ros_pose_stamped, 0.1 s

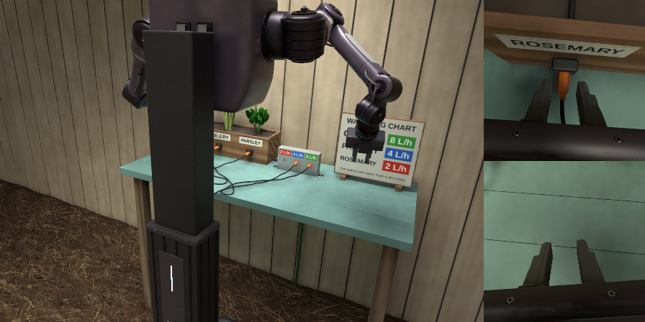R 386 -356 1020, 52 9 -85, 18 -98 0, 28. L 601 514 892, 52 0 -86, 1 -100 0, 28. Base. Camera -747 -494 1394, 83 43 -35, 47 -88 3
right_pose: {position: {x: 0.3861, y: -0.3563, z: 1.0196}, orientation: {x: -0.958, y: -0.087, z: -0.272, w: 0.024}}
right_gripper: {position: 0.0283}
left_pose: {position: {x: 0.6005, y: 0.5144, z: 0.8919}, orientation: {x: 0.963, y: 0.004, z: 0.269, w: 0.001}}
left_gripper: {position: 0.0284}
base: {forward: 0.0000, left: 0.0000, turn_left: 0.000}

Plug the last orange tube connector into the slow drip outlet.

right_pose: {position: {x: 0.3855, y: -0.3565, z: 1.0198}, orientation: {x: -0.958, y: -0.087, z: -0.272, w: 0.024}}
left_pose: {position: {x: 0.5775, y: 0.5135, z: 0.9114}, orientation: {x: 0.962, y: 0.042, z: 0.268, w: -0.009}}
